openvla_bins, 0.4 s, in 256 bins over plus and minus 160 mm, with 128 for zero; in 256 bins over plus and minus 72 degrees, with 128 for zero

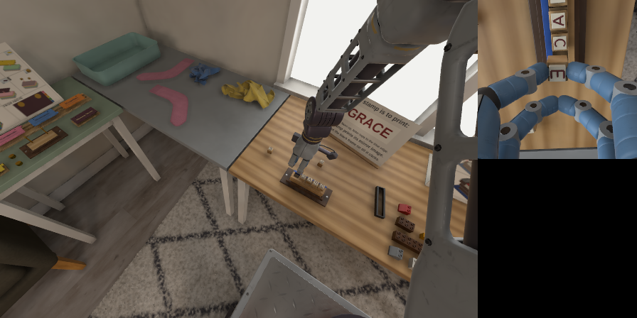R 217 19 700, 0 56 83, -60 66 -45, 14, tips 18 -14 146, 18 16 146, -18 6 143, -18 -5 143. Base. Camera 691, 0 -57 -82

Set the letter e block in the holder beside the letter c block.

124 139 144 128 127 125 1 128 128 128 128 128 128 128 128 128 128 128 128 128 128 128
